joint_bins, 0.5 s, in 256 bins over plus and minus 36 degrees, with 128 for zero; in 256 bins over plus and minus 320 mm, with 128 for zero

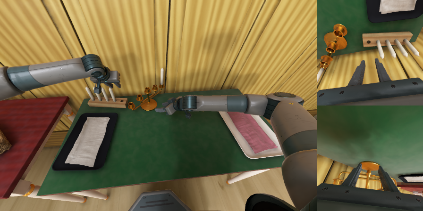R joints 70 42 -95 112 -147 41 -129, 661 -67 59, 55 50 -67, -67 74 0, 60. L joints 91 42 -94 107 57 -71 69, 737 207 199, 58 -2 -82, 4 100 0, 36. Torso joints 675. Base. Camera 135 -7 640, 68 -6 -73, -9 -100 0

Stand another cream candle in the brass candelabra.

128 128 128 128 128 128 128 119 120 139 128 126 123 135 125 71 128 128 128 128
